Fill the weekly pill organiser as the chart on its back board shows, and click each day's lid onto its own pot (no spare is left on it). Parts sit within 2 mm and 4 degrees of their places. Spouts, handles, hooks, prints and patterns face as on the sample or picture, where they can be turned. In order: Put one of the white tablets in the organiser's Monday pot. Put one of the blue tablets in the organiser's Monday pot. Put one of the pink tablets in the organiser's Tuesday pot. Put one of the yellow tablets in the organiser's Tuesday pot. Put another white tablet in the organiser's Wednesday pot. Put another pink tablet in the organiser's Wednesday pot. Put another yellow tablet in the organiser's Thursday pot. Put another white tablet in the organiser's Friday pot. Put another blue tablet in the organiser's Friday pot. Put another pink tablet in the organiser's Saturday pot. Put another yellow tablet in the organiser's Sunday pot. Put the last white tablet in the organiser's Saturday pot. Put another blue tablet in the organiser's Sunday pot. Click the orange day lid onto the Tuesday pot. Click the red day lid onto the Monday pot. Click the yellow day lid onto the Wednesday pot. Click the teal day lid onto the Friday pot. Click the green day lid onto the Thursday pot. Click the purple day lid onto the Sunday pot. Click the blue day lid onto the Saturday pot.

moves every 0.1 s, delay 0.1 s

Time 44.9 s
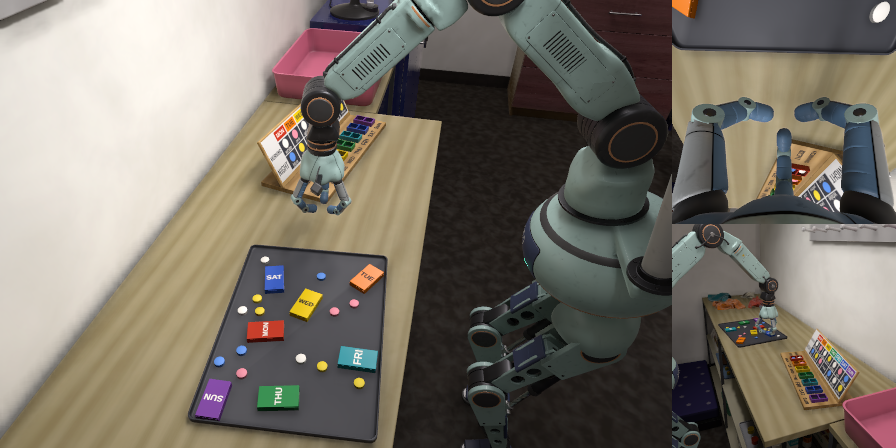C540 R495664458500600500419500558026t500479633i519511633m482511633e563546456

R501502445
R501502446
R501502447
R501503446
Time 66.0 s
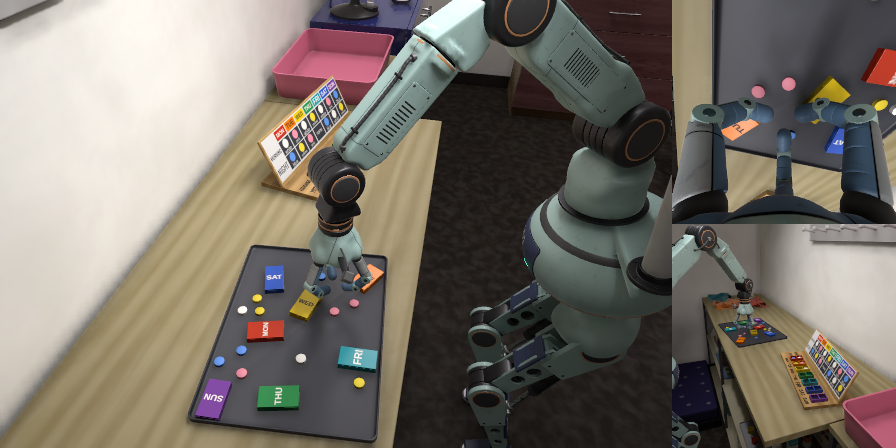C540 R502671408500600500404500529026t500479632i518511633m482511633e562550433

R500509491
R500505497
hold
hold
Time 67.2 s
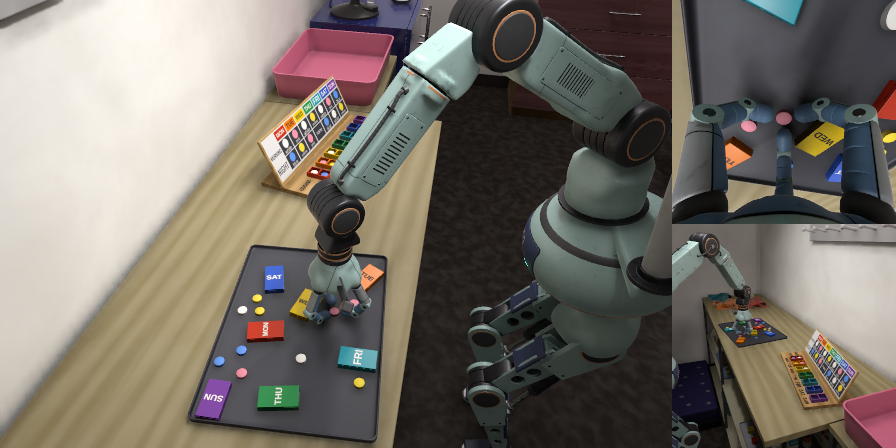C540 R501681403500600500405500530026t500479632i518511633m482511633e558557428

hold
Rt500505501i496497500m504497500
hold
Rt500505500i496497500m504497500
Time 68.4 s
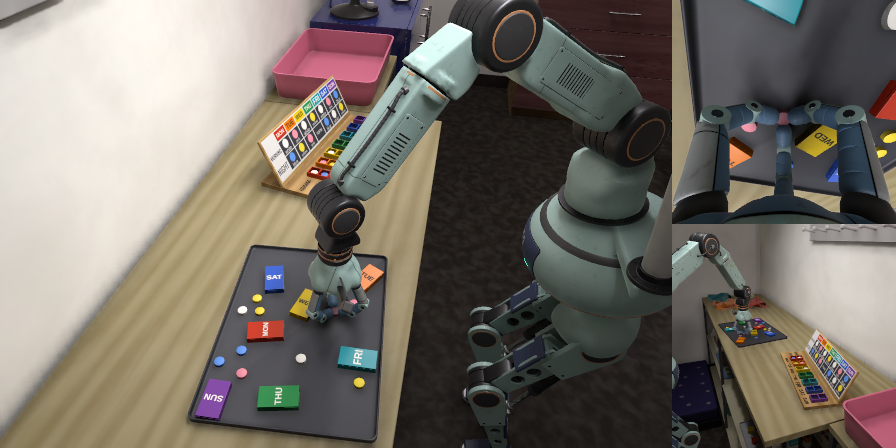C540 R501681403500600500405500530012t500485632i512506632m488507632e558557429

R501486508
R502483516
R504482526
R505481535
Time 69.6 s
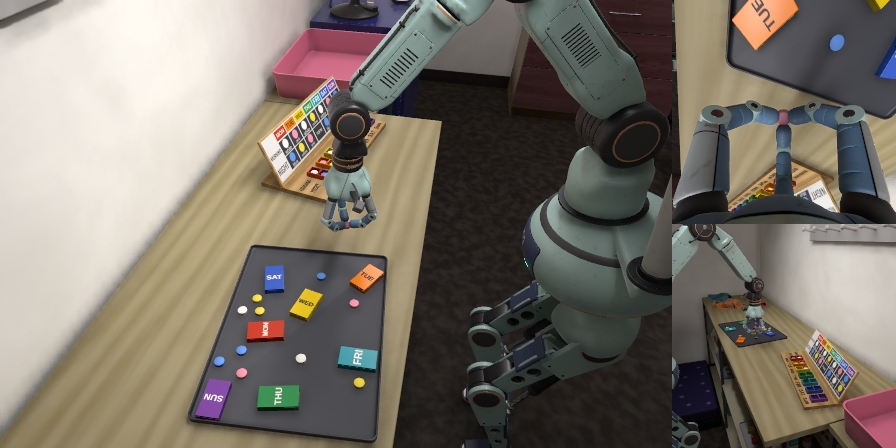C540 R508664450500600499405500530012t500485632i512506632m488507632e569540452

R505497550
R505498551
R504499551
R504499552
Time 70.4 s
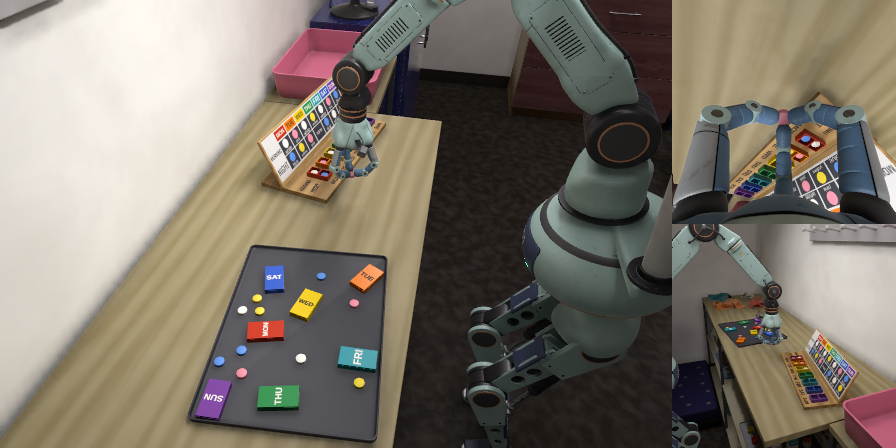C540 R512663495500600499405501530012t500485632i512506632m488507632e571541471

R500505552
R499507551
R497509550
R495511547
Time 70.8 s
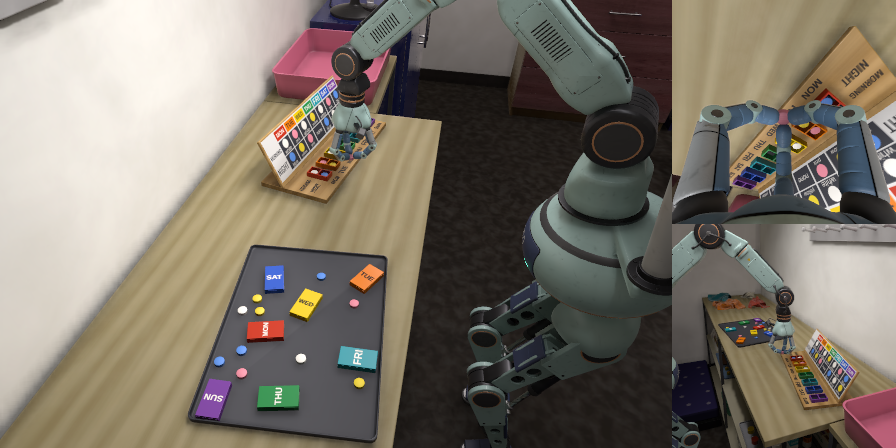C540 R512666518501600499405501530012t500485632i512506632m488507632e569547482

R493513541
R492513531
R491513522
R491510513
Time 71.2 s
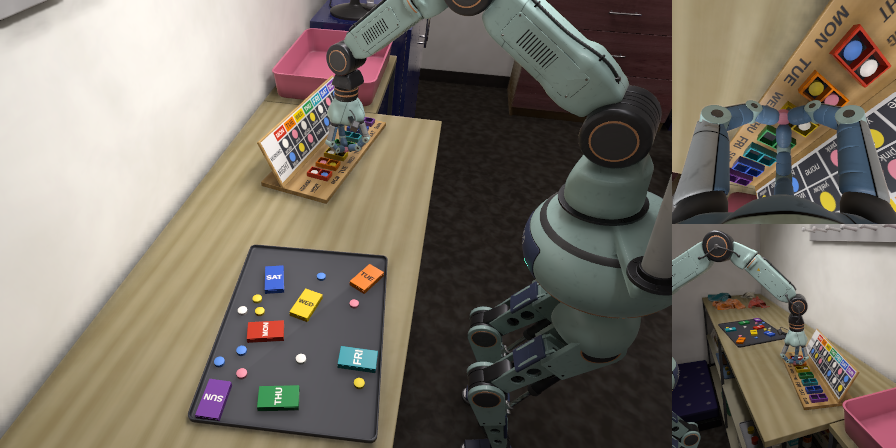C540 R509671534501600499405501530012t500485632i512506632m488507632e566557493

R493508508
R496505503501500501500
R498502501
hold
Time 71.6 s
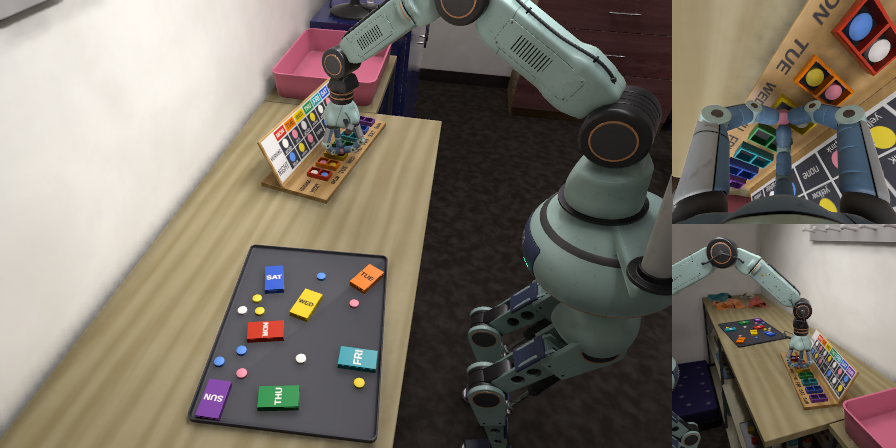C540 R506675537500600500405500530012t500485632i512506632m488507632e564562495

hold
hold
R500503499501500502500
R500505499502500503500i498497498m502497498
hold
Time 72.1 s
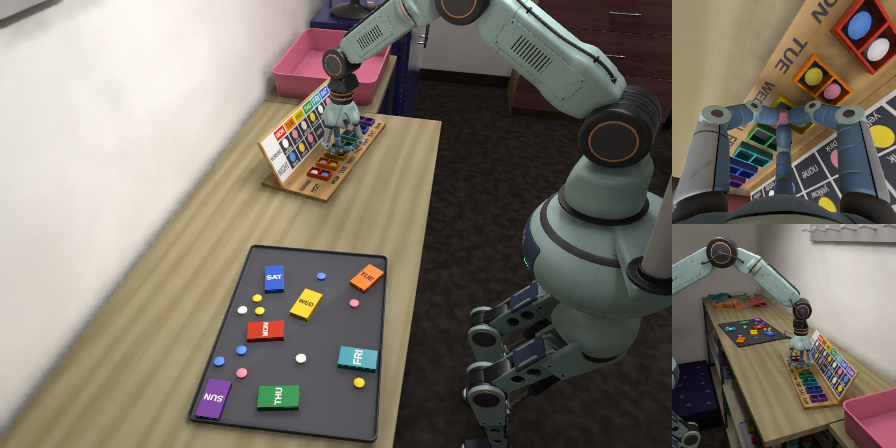C540 R506675537499600501405499530012t500485632i512506632m488507632e564562495

hold
hold
Rt500502499i498499499m502499499
Rt500501500i499500500m501500500
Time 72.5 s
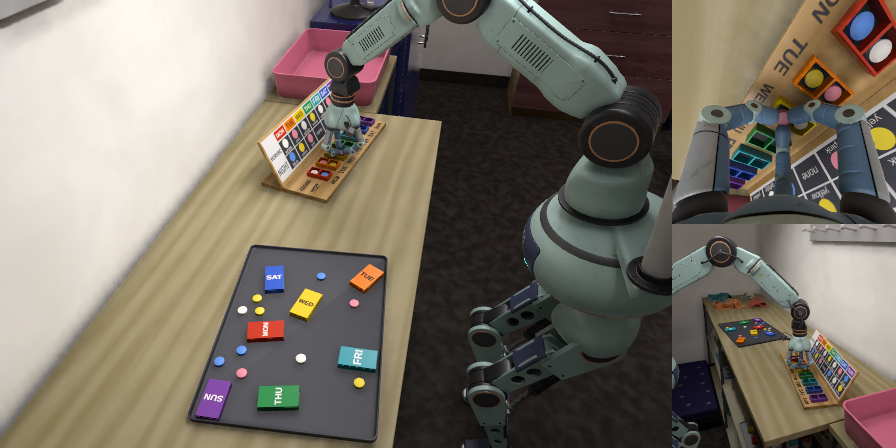C540 R506676537497600502405497530012t500485632i512506632m488506632e564561495

Rt500499500i501501500m499501500
Rt500496500i503502500m497502500
Rt500494500i505502500m495502500
Rt500496500i504503500m496503500
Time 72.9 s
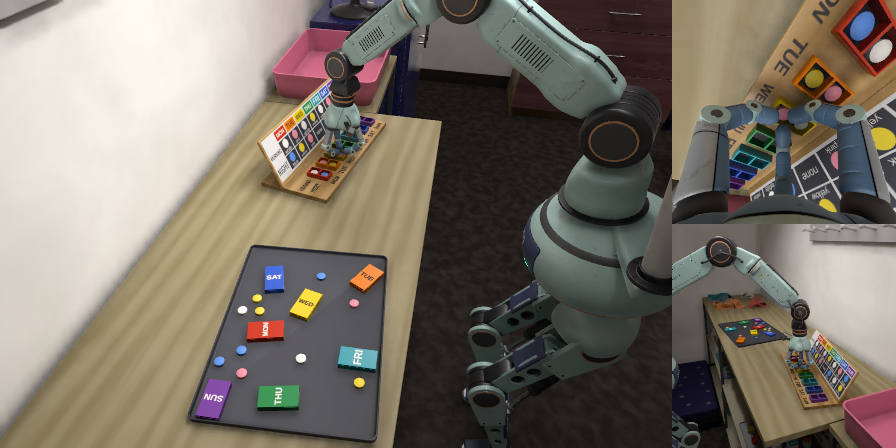C540 R506676537497600502405497530014t500484632i513506632m487506632e564561495

hold
Ri501502500
R500499500
R499494497
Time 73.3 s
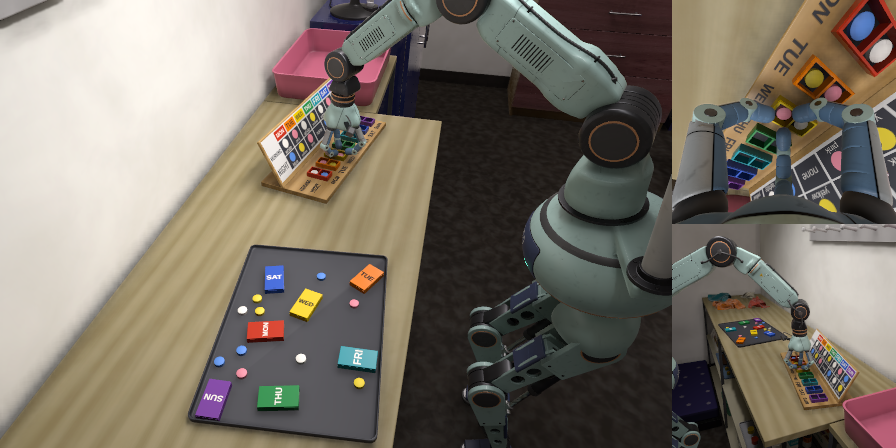C540 R506676537497600502405497530023t500480632i517509632m483509632e564561495

R498488493500501500500t500501500i499500500m501500500
R495485485
R492484475500501500500
R488486465500502500500
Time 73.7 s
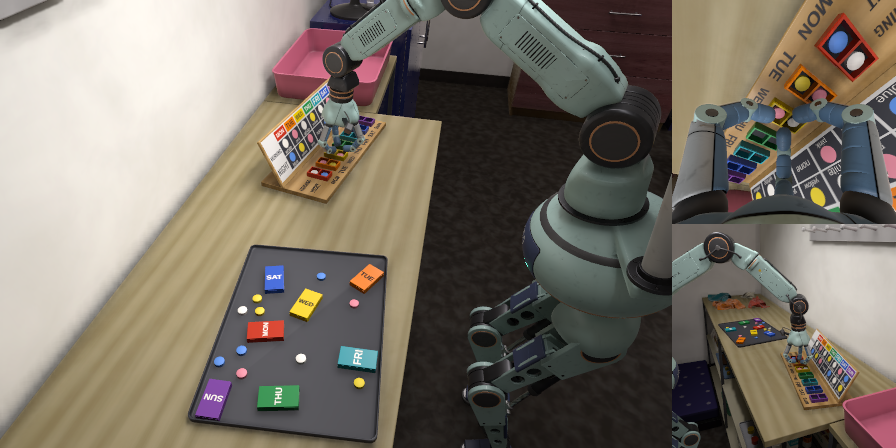C540 R504670532497600502405497531022t500481632i516510632m484509632e565558492

R485487457499502500500
R484490452499502499500
R484492450499502499500
R483494448499503500500
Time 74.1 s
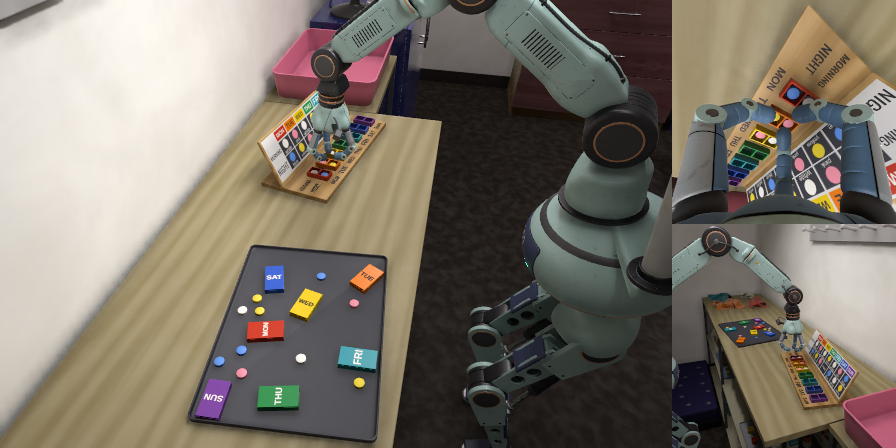C540 R498665513498600502406498534021t500481632i516509632m484509632e564553483

R482496448499503500500
R482497447499502500500
R483498448500502500500
R483499448500503499500
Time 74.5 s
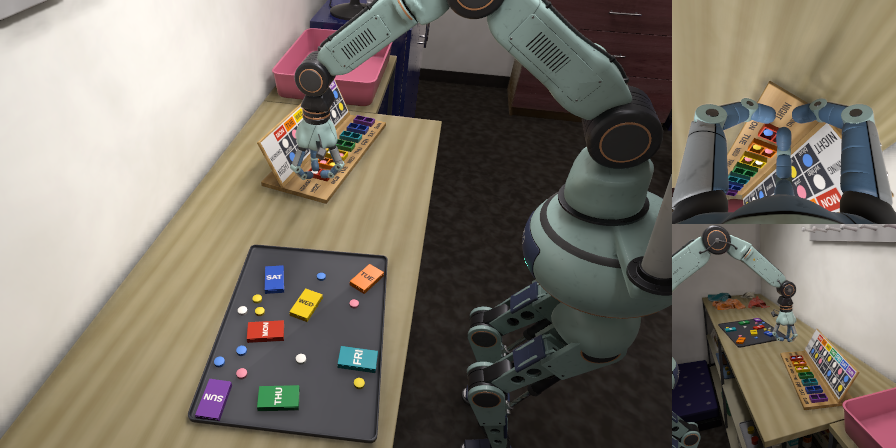C540 R490663490498600501407498537021t500481632i516509632m484509632e561552472

R482501448499503499500
R482502448499502500500
R482501447499502500500
R483502448499502500500
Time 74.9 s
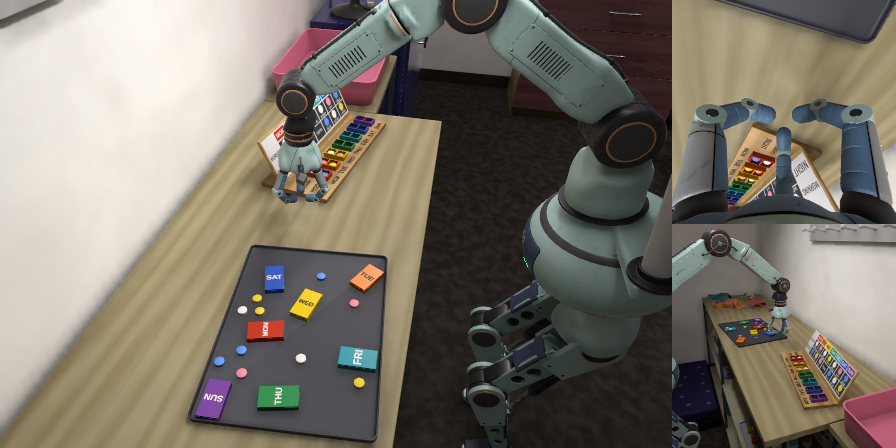C540 R482664467499600501409499541021t500481632i516509632m484509632e557554461

R483503448499503500500
R483505448499503500500
R482505447499502500500
R482506448499502500500
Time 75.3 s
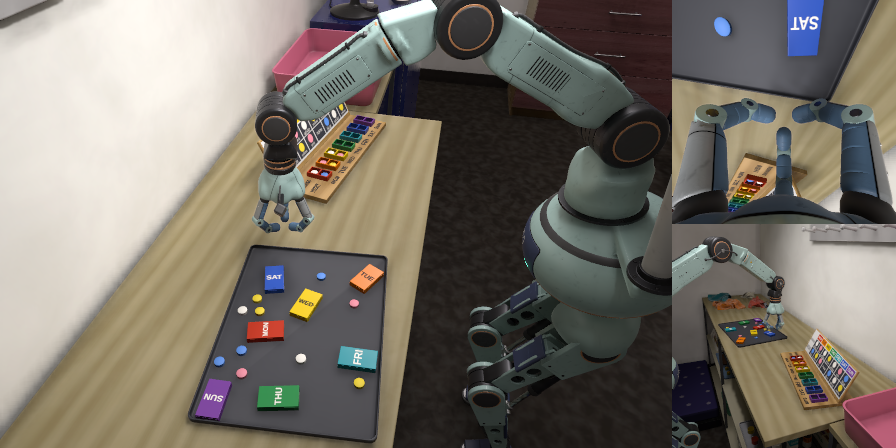C540 R474665444500600501411499545021t500481632i516509632m484509632e552561450

R483508449499502500500
R484509454500502500500
R486510460500502500500
R489511467499502501500
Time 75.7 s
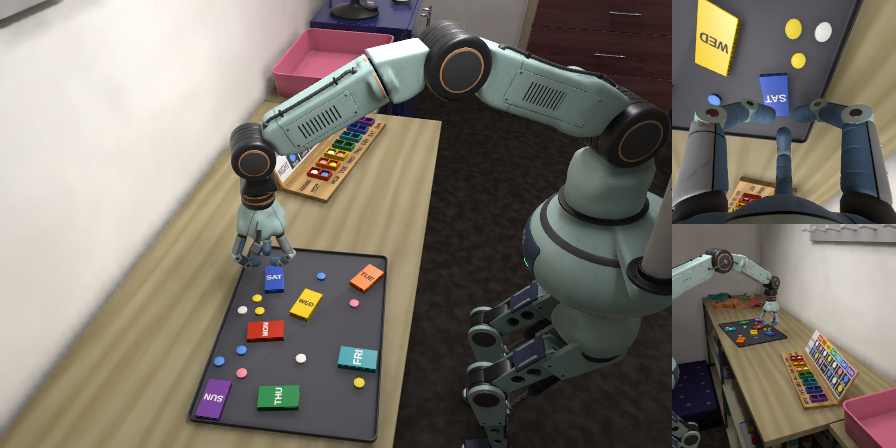C540 R467669422501600501412500548021t500481632i516509632m484509632e547573439

R492511475
R495510485
R497510492
R499506497
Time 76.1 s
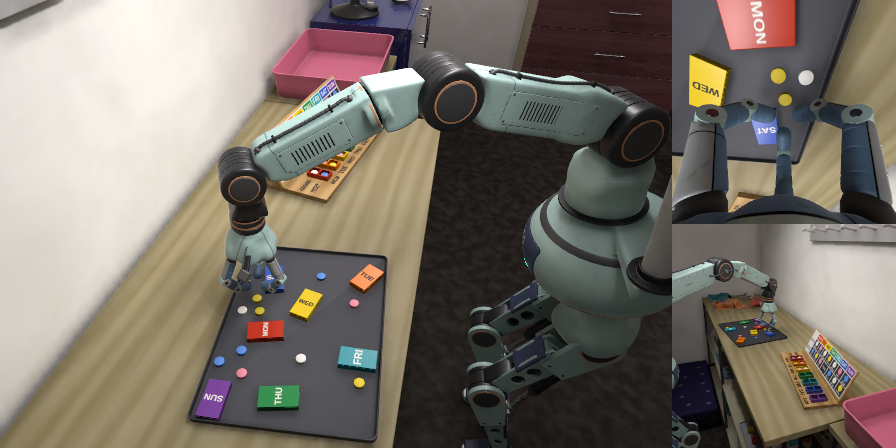C540 R464674413500600500413500549021t500481632i516509632m484509632e544583433

R499502499500501500500
hold
hold
R500506500
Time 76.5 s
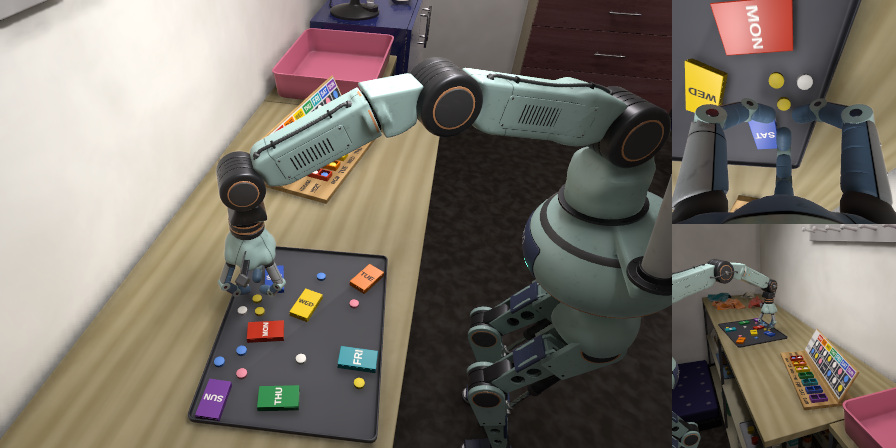C540 R464675412500600500413500550021t500481632i516509632m484509632e544585432

R500513500
R500514500
R500512500
R500508500
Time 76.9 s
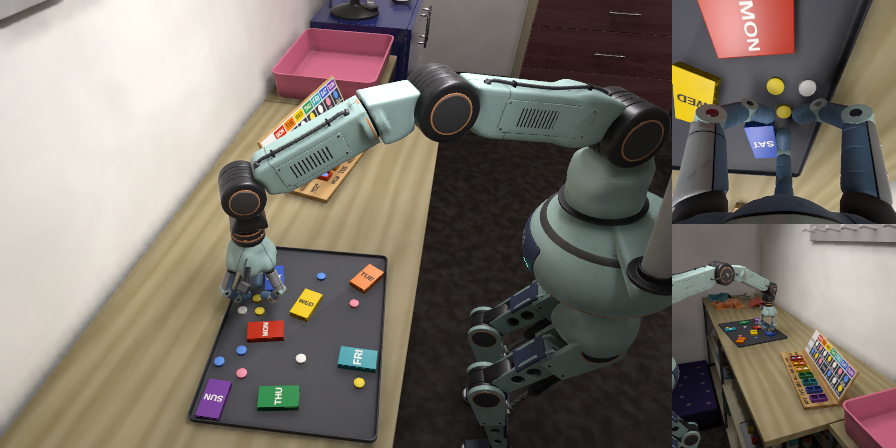C540 R464679412500600500413500550021t500481632i516509632m484509632e543587432

R500506500
hold
hold
Rt500504500i496498500m504498500
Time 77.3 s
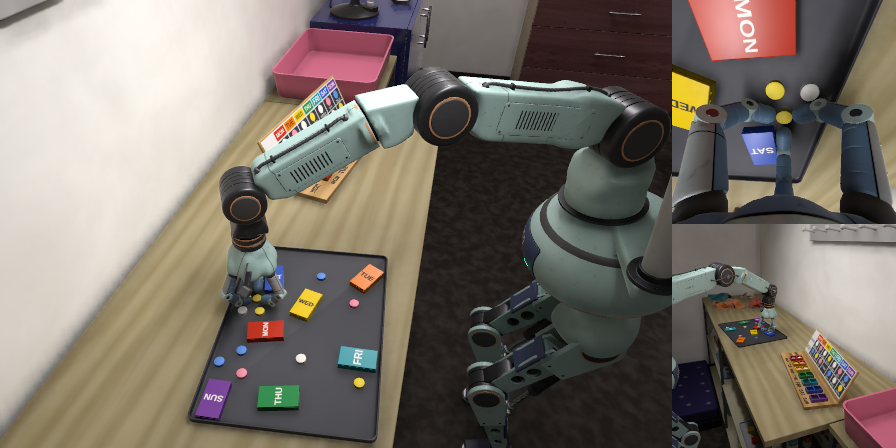C540 R464682412500600500413500550021t500481632i516509632m484509632e543589432

R500500500
Rt500504500i496498500m504498500
Rt500504500i496497500m504498500
Rt500499500i500499500m504498500
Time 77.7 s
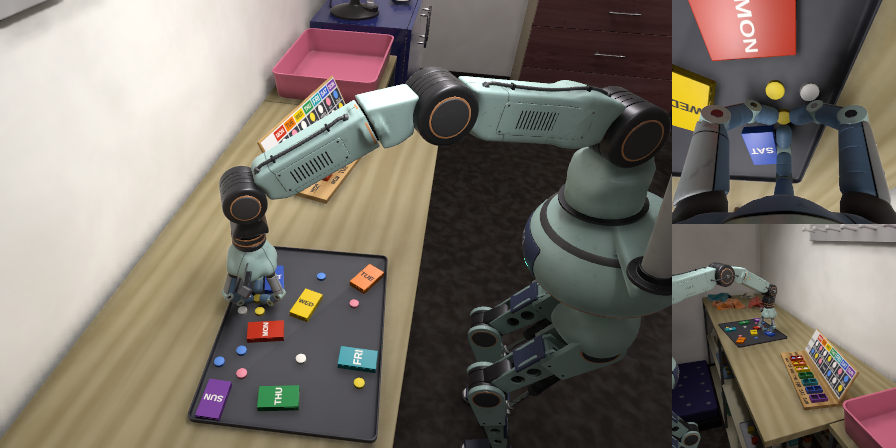C540 R464681412500600500413500550013t500485632i513508633m488507632e543589432

Ri501500500m504498500
Rt500501499i498498499m501499499
Rt500504498i495497497m502498497
R500500500t500503499i496498498m501499498
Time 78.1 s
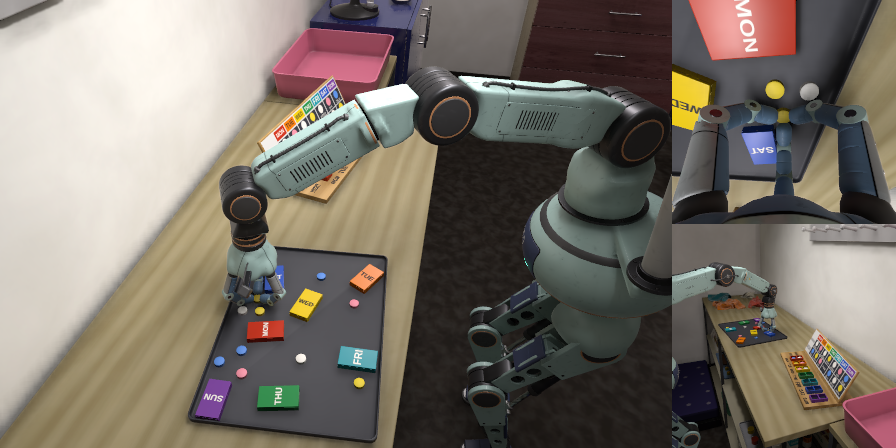C540 R464681412500600500413500550012t500484632i513507633m490506633e543589432

R501497501
R502493502m503499498
R504488506
R508485512
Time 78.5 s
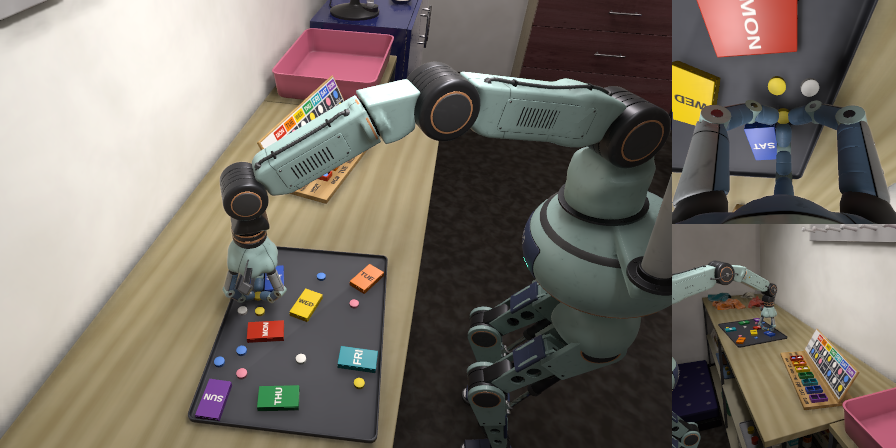C540 R464679413500600500413500550012t500485633i512507633m489506632e543587432

R513483520
R518483528t500503499
R523484535
R527485542t500503498
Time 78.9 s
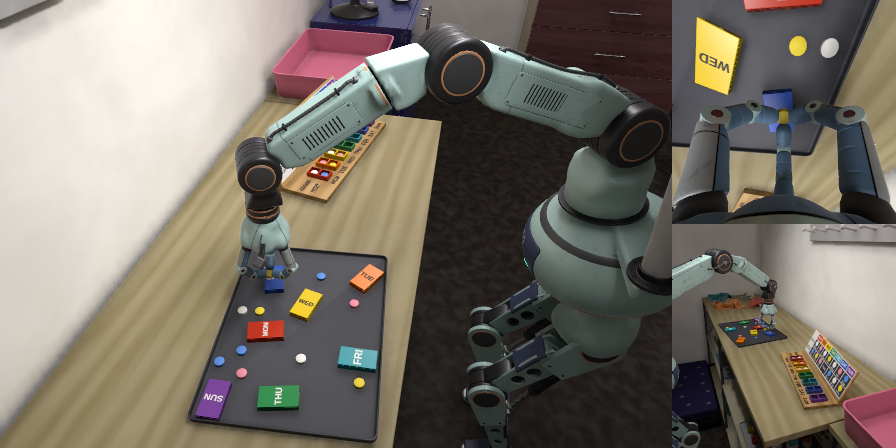C540 R471672423499600500413500550011t500485633i512507633m489506632e547573437

R528488544i496497498m504498498
R527490546i496497497
R526491546t500503498
R526492547m504498497
